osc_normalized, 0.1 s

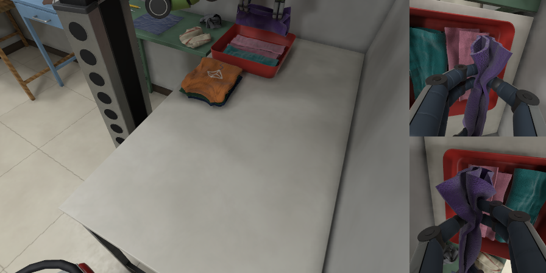R 494 411 197, 5 24 -97, 0 -97 -24, 4, tips 0 -13 145, 12 7 147, -12 8 146. L 347 446 197, 5 24 -97, 20 95 24, 3, tips 0 14 145, 12 -5 146, -12 -7 147. Base. Camera 486 -749 659, -18 63 -76, 96 27 0

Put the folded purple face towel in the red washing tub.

[0.002, -0.003, -0.026, 0.000, 0.000, 0.000, 1.00, 0.000, 0.000, 0.000, 0.000, 0.000, 0.000, 0.000, 0.000, 0.000, 0.001, -0.001, -0.025, 0.000, 0.000, 0.000, 1.00, 0.000, 0.000, 0.000, 0.000, 0.000, 0.000, 0.000, 0.000, 0.000, 0.000, 0.000, 0.000]
